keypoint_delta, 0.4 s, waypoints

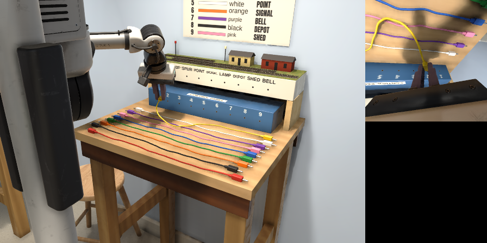R -73 328 1016, 7 90 43, -99 -1 17, 11. Base. Camera 407, 0 38 92, 100 -1 0

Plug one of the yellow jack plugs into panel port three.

R514520510519500486545500494 B499500500
